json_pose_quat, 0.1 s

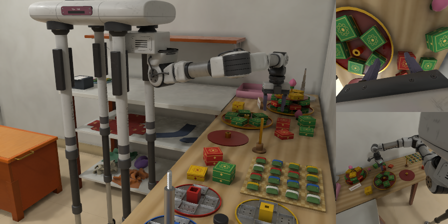R 714 187 83, 1 0 -100, 99 17 0, 67. Base. Camera 654 -1218 479, -29 91 -30, 95 31 1
{"arm": {"position": [0.714, 0.187, 0.083], "rotation": [0.002, 0.645, 0.764, 0.001], "gripper": 0.067}, "base": [0.000, 0.000, 0.000]}

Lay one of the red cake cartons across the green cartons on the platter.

{"arm": {"position": [0.737, 0.168, 0.088], "rotation": [0.003, 0.701, 0.713, 0.001]}}
